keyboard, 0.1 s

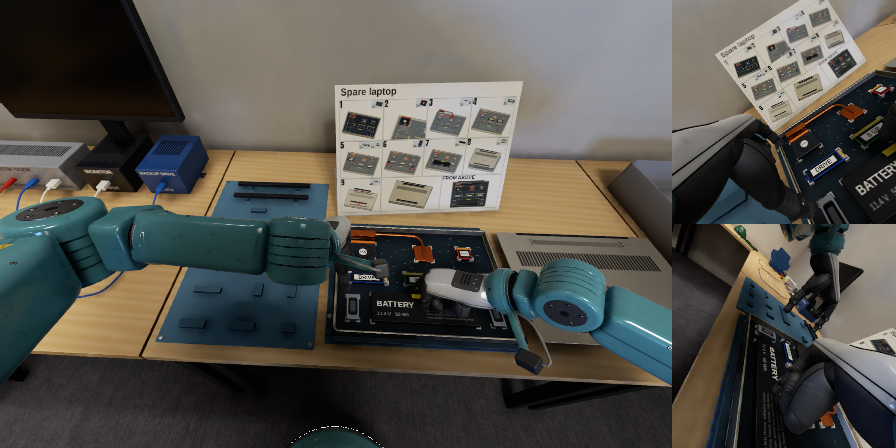R 171 497 211, -13 99 9, -83 -16 53, 0, tips 21 44 81, 18 46 124, 6 43 75. L 20 437 271, 21 98 -1, -4 0 -100, 59, tips 15 4 124, 15 -97 125, 6 -43 74. Base. Camera 530, 0 77 64, 100 0 0

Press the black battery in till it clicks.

-
